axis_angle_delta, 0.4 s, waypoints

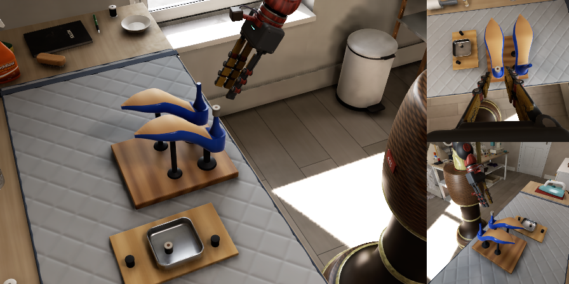R 597 -94 264, 46 15 -88, 30 -95 0, 35. Camera 666 835 988, -2 -71 -70, -100 3 1

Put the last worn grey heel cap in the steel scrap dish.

position: 2.4 0.9 -4.8
